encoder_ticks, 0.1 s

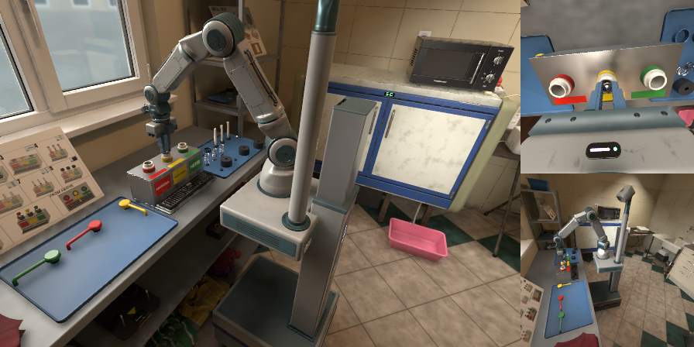R joints -34 25 -25 110 14 48 -1, 514 115 976, 0 0 -100, 5 -100 0, 16. Torso joints 527. Base. Camera -289 776 1483, 41 -74 -52, -86 -51 5
1658,2336,1765,3294,2206,2595,2037,16,527,0,0,2048

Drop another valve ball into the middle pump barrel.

1659,2336,1766,3294,2205,2595,2032,30,527,0,0,2048
